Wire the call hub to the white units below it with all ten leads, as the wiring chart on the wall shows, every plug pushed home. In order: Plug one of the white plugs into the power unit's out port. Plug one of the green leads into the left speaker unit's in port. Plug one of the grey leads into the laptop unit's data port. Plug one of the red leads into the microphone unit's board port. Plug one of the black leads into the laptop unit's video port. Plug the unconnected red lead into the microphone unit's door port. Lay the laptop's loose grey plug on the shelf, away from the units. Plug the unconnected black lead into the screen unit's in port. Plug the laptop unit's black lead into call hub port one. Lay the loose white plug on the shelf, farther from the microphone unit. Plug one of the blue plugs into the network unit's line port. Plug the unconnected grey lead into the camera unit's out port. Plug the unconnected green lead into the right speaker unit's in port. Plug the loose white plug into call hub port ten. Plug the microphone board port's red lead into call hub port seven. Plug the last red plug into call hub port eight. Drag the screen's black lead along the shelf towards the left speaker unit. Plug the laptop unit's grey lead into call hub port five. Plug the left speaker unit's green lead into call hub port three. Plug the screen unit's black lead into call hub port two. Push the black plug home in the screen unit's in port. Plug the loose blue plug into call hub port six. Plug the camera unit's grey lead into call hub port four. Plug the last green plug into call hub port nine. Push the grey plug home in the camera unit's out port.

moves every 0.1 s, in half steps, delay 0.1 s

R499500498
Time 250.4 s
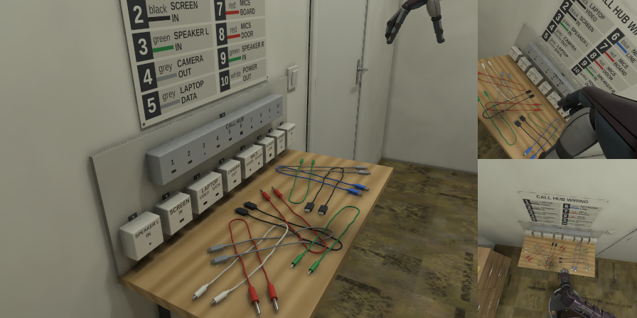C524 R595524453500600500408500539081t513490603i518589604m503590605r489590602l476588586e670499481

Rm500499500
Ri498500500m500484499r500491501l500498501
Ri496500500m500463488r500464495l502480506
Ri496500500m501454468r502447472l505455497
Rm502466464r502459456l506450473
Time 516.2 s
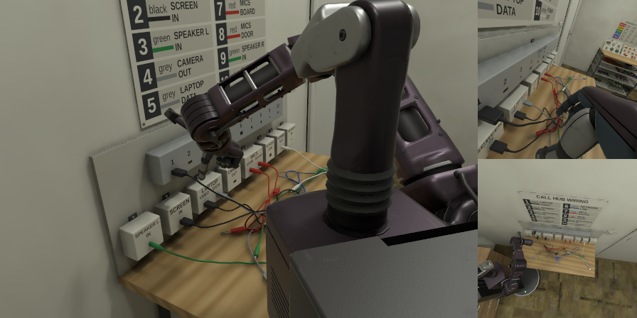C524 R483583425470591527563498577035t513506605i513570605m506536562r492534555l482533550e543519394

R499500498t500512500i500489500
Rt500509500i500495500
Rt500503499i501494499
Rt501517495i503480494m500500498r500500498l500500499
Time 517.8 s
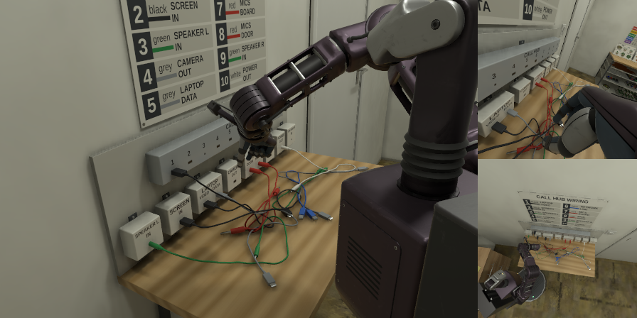C524 R501583436467591523554498584013t513521605i513557605m505536562r492534556l482533550e564519410

B520434533
B521431534
B521427535
B522426536
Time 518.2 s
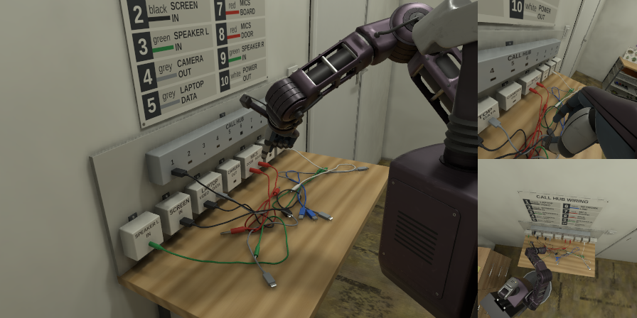C524 R515583447465591520546498589013t513521605i513557605m505536562r492534556l482533550e579519427

B522427536
B522427537
B521428536
B521430535
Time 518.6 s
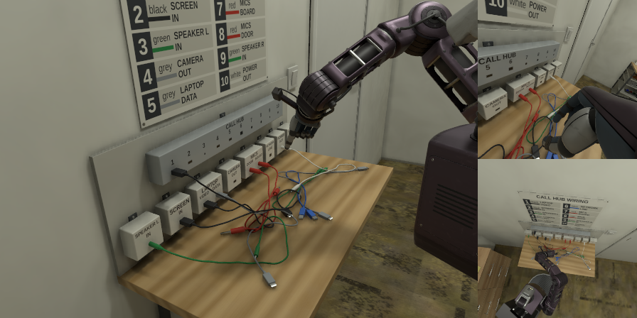C524 R528583459463591517537498593013t513521605i513557605m505536562r492534556l482533550e595519447

B520431534
B519435532
B518437530
B517441529
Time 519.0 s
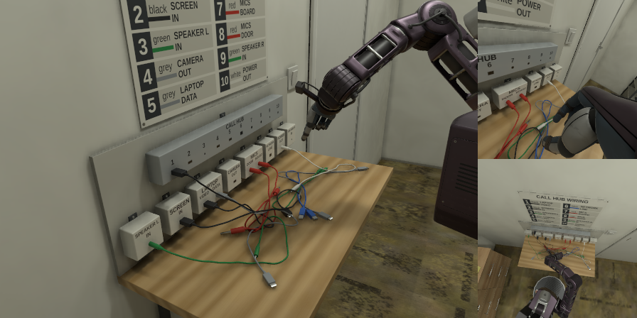C524 R540583473461591513528498596013t513521605i513557605m505536562r492534556l482533550e608519467

B516446527
B514451524
B512456521
B510463518
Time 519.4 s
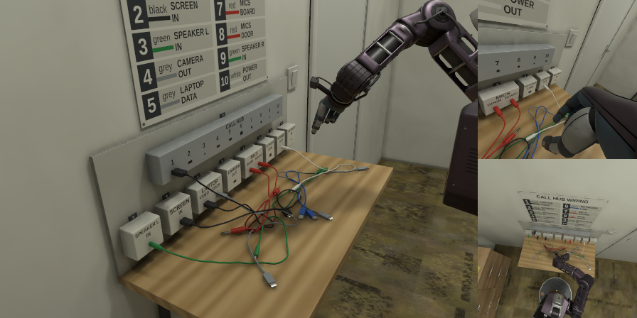C524 R549583485461591510521498598013t513521605i513557605m505536562r492534556l482533550e617519484

B509469516
B507475512
B505482509
B503490505
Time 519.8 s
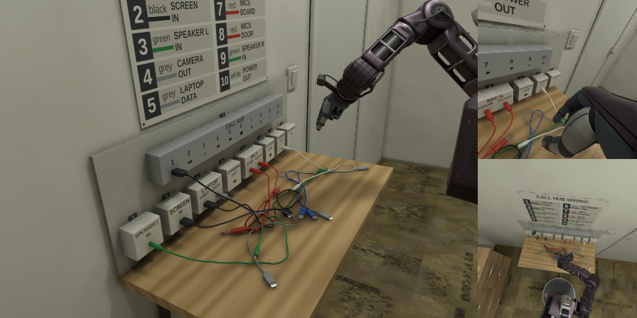C524 R554583492460591508516498599013t513521605i513557605m505536562r492534556l482533550e622519494

hold
hold
hold
hold
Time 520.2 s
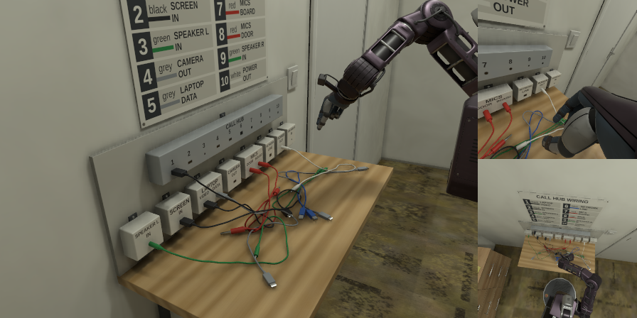C524 R554583493460591508515498599013t513521605i513557605m505536562r492534556l482533550e622519496

hold
hold
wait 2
R496504502500496500500
R485516511497486499500
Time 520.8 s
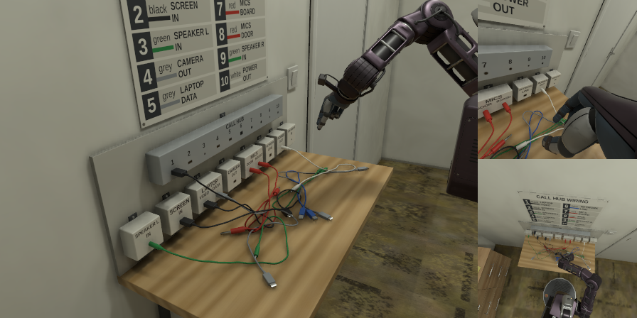C524 R554583493460591508515498599013t513521605i513557605m505536562r492534556l482533550e623519496

R471536527492472497500
R457562545491454495500e498560579
R452588558492440497500e502586601
R459610564495430498500e510604608
